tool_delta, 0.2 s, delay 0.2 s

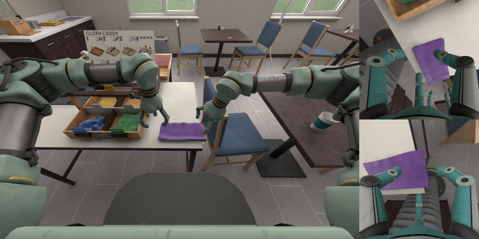R 127 457 383, -18 98 13, 70 22 -68, 82, tips 0 -50 147, 42 24 147, -42 24 147. L -110 413 361, -1 100 0, -14 0 99, 69, tips 0 43 147, 37 -21 146, -37 -21 147. Base. Head 0 48. Camera 535, 0 75 67, 100 0 0

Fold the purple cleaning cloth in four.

R501504508511491474501t500500500i500501500m499501500 L534483483500500505501t500500500i500500500m500500500
